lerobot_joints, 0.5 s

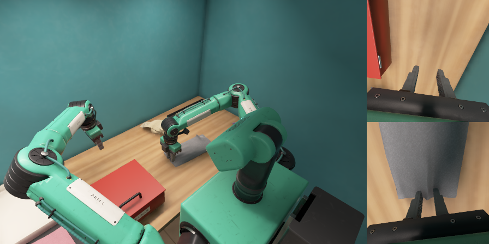R joints 101 36 -108 113 94 -77 165, 519 -132 15, 0 -1 -100, -100 1 0, 23. L joints 120 22 -126 74 -50 71 -53, 704 143 154, 2 -15 -99, 100 0 1, 37. Torso joints 543. Base. Camera -63 374 841, 56 -56 -61, -69 -72 3
{"right_j1.pos": 101.1, "right_j2.pos": 36.3, "right_j3.pos": -107.7, "right_j4.pos": 112.7, "right_j5.pos": 93.5, "right_j6.pos": -76.7, "right_j7.pos": 165.1, "right_grip.pos": 21, "left_j1.pos": 120.2, "left_j2.pos": 22.5, "left_j3.pos": -126.4, "left_j4.pos": 73.9, "left_j5.pos": -49.7, "left_j6.pos": 71.4, "left_j7.pos": -52.9, "left_grip.pos": 34, "t1.pos": 542.9, "forward.pos": 0.0, "left.pos": 0.0, "turn_left.pos": 0.0}

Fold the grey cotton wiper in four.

{"right_j1.pos": 101.0, "right_j2.pos": 36.3, "right_j3.pos": -107.7, "right_j4.pos": 112.5, "right_j5.pos": 93.5, "right_j6.pos": -76.7, "right_j7.pos": 165.0, "right_grip.pos": 18, "left_j1.pos": 120.1, "left_j2.pos": 22.4, "left_j3.pos": -126.4, "left_j4.pos": 73.9, "left_j5.pos": -49.7, "left_j6.pos": 71.4, "left_j7.pos": -52.9, "left_grip.pos": 34, "t1.pos": 542.8, "forward.pos": 0.0, "left.pos": 0.0, "turn_left.pos": 0.0}
